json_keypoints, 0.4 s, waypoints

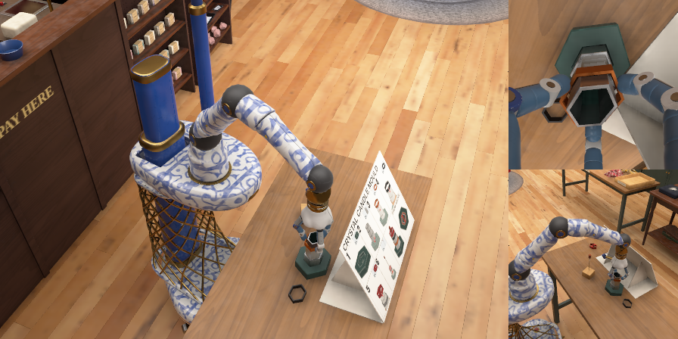R 574 -111 117, 0 0 -100, 96 28 0, 50, tips 0 -32 146, 28 17 146, -29 17 146. Base. Camera 1087 -1041 1387, -45 57 -68, 80 60 -3
{"arm": {"points": [573.8, -111.1, 236.9, 540.3, -120.8, 116.9, 607.3, -101.5, 116.9], "thumb": [0.0, -32.3, 146.3], "index": [28.3, 16.6, 146.5], "middle": [-28.9, 16.9, 146.3]}, "base": [0.0, 0.0, 0.000]}

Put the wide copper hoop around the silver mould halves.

{"arm": {"points": [573.6, -110.9, 212.1, 547.4, -118.7, 92.1, 600.2, -103.5, 92.2], "thumb": [0.0, -9.1, 136.9], "index": [-1.9, -1.1, 130.2], "middle": [1.5, -0.9, 130.9]}, "base": [0.0, 0.1, 0.000]}
